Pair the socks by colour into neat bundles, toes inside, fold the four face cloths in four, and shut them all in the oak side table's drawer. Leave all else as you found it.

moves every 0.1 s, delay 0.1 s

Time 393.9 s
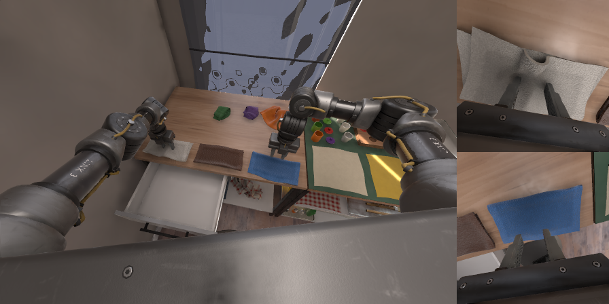C557 R553659346500600500596500472038e606577323 L417684376500600500598500479046e427587319 E494557

hold
L499500500500500500509
hold
L500500500500500500509
hold
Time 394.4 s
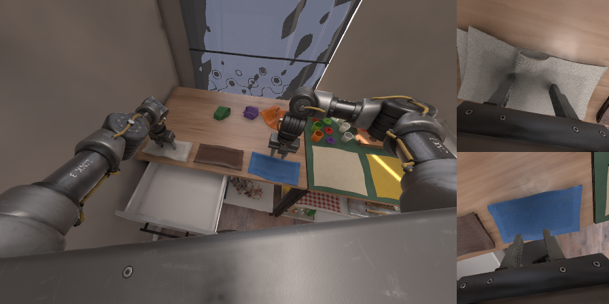C557 R553659346500600500596500472038e606577323 L417684376500600500598500479071e426587319 E494557

hold
hold
L499497499500500500497
L499493499e488489503
L499490499e482485504
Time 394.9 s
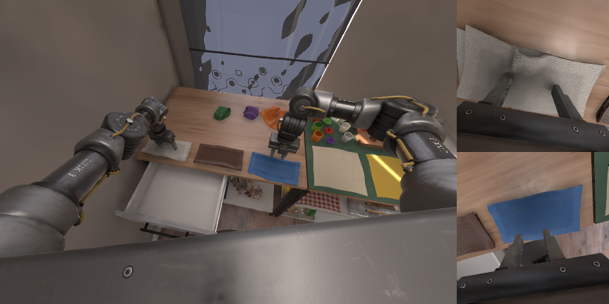C557 R553659346500600500596500472038e606577323 L417683376500600500598500479070e425585319 E494557

L498490498e480485503
L495494495e478490500
L492498493e478495497
L493505494e489502497
L497509497e503507497
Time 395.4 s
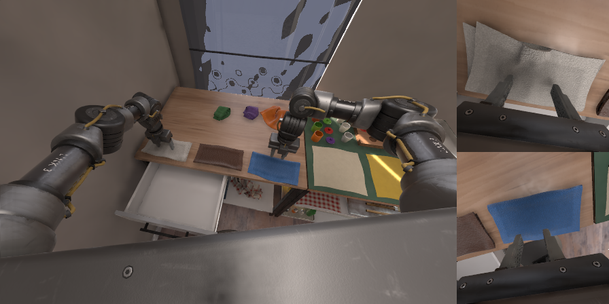C557 R553659346500600500596500472038e606577323 L414681374500600500598500479070e415581320 E494557

L500510499e512510498
L501508500e512509498
L500505500501500500500e507507498
L500502500e503504499
Le500501500
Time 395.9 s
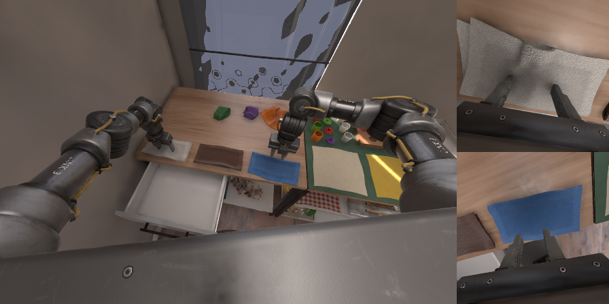C557 R553659346500600500596500472038e606577323 L414684374500600501598500479070e419585319 E494557

hold
hold
L500501500
L500502500
hold
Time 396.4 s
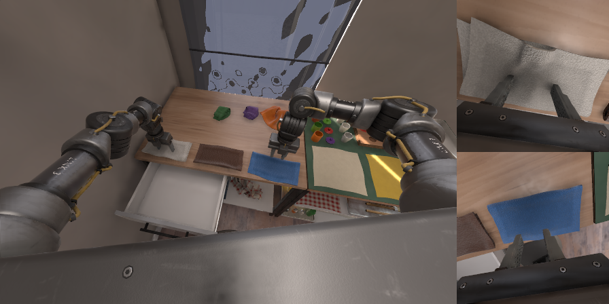C557 R553659346500600500596500472038e606577323 L414685374500600501598500479070e420585319 E494557

hold
hold
hold
L500502500
hold
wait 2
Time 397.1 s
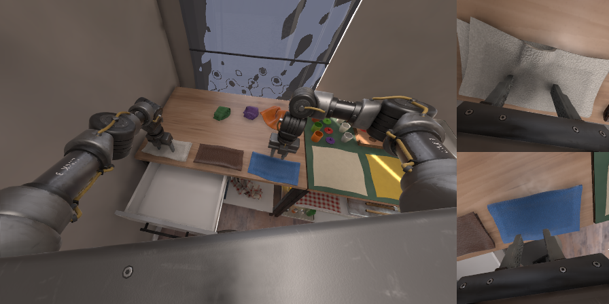C557 R553659346500600500596500472038e606577323 L414685374500600501598500479070e420586319 E494557

hold
L500502500
hold
hold
L500502500500500500494
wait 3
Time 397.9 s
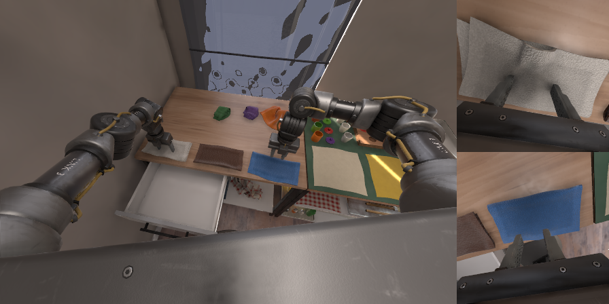C557 R553659346500600500596500472038e606577323 L414685374500600501598500479064e421586319 E494557

L500502500500500500496
hold
hold
L500502499
L500502499500500500494
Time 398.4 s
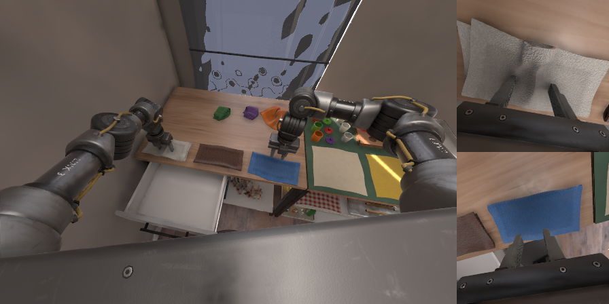C557 R553659346500600500596500472038e606577323 L414685374500600501598500479060e421586319 E494557

hold
hold
hold
L500502500500500500495
hold
hold
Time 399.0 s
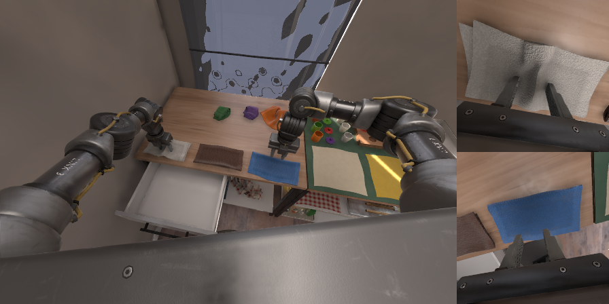C557 R553659346500600500596500472038e606577323 L414685374500600501598500479050e421586319 E494557

hold
L500502499500500500495
hold
hold
hold
L500502499500500500495
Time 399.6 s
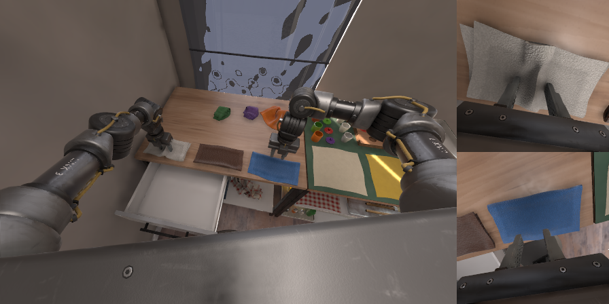C557 R553659346500600500596500472038e606577323 L414685374500600501598500479046e420586319 E494557

hold
hold
hold
L500502500499500500495
Le503501499
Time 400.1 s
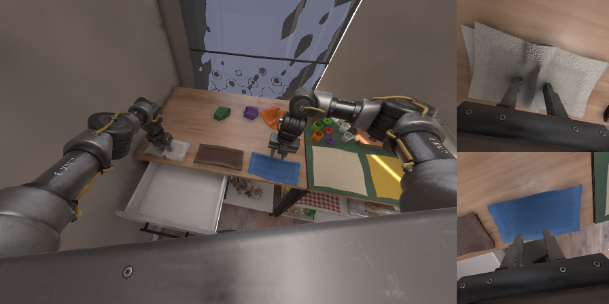C557 R553659346500600500596500472038e606577323 L414685374500600501598500479037e421586319 E494557

Le498499500
Le496499499
Le500501499
L500502499500500499495e500502499
Le500503499
